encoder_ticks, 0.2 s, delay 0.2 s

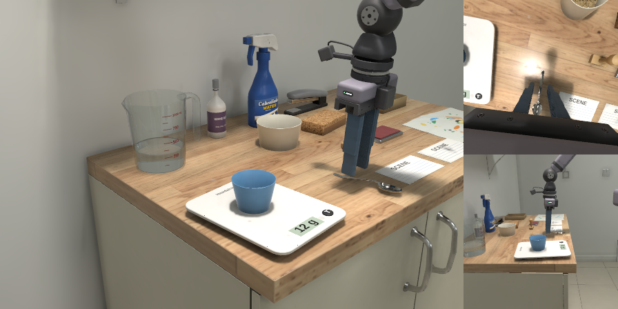R joints -53 49 87 0 39 1, 365 399 905, 5 6 -100, 78 -62 0, 35. Torso joints 887. Camera -505 544 1277, 92 9 -38, 9 -100 -2
1450,2603,3043,2049,2496,2057,35,887

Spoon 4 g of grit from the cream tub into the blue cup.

1450,2615,3042,2048,2486,2064,20,887
